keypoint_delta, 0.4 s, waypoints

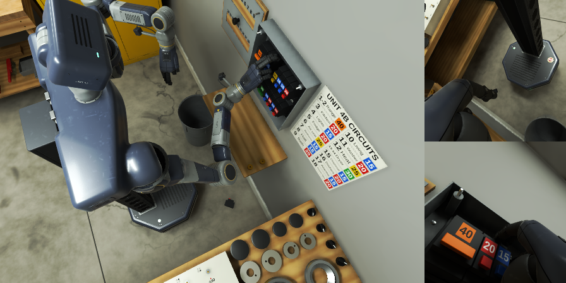R 255 726 630, 91 0 42, 1 -100 -3, 68, tips 12 5 125, 24 88 125, 6 88 125, -10 43 56, -22 42 51. L -163 845 699, 4 92 39, 3 -39 92, 96, tips 15 13 123, 24 -101 126, 6 -106 125, -10 -40 66, -22 -39 60. Base. Camera 1989, 3 92 39, 100 -3 0

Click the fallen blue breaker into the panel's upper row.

R516499505500484498500513499t509565476i498466494m499468491r500500500l501499501 L498500499t500500500i500496498m500500500r500500500l500500500 B500500500
